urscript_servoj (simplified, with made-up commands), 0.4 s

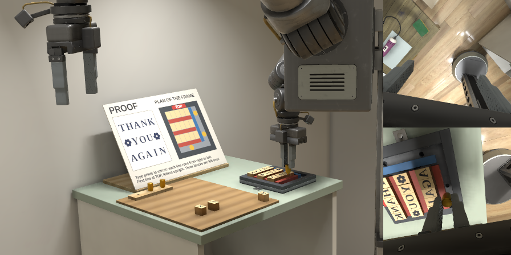R joints 59 86 -114 129 -43 -33 -119, 200 -463 79, 1 0 -100, -85 53 -1, 16. L joints -27 135 24 104 -68 35 131, 460 469 457, 0 0 -100, 0 -100 0, 110. Torso joints 906. Camera -31 1496 621, 26 -94 -21, -97 -26 -4
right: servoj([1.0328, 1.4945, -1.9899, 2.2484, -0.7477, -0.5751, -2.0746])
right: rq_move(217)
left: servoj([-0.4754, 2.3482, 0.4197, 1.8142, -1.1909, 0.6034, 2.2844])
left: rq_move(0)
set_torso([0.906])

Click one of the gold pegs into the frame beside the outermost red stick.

right: servoj([1.0144, 1.5083, -1.9999, 2.2433, -0.7107, -0.5768, -2.1087])
right: rq_move(255)
left: servoj([-0.4738, 2.3474, 0.4197, 1.8164, -1.1914, 0.6023, 2.2854])
